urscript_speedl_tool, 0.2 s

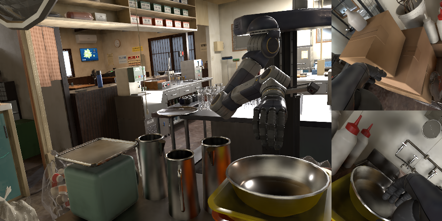R 257 231 616, -19 91 -38, -39 -42 -82, 38, tips 15 20 124, 21 73 125, 4 74 125, -12 74 122, -28 75 109. L 613 16 744, 0 100 0, -18 0 98, 96, tips 15 12 123, 21 -106 124, 4 -106 125, -13 -107 122, -28 -104 102. Camera 482, -2 19 98, 100 9 0

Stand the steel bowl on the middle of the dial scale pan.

speedl(in_tool([0.001, -0.008, 0.100, 0.01, 0.06, 0.03]), a=5) # right
rq_move(177) # right
set_thumb([0.000, 0.007, 0.000]) # right
set_index([0.000, -0.005, 0.000]) # right
set_middle([0.000, 0.000, 0.000]) # right
set_ring([0.000, -0.008, 0.000]) # right
set_little([0.000, -0.008, 0.000]) # right
speedl(in_tool([0.000, 0.000, 0.000, 0.00, 0.00, 0.00]), a=5) # left
rq_move(0) # left
set_thumb([0.000, 0.000, 0.000]) # left
set_index([0.000, 0.000, 0.000]) # left
set_middle([0.000, 0.000, 0.000]) # left
set_ring([0.000, 0.000, 0.000]) # left
set_little([0.000, 0.000, 0.000]) # left
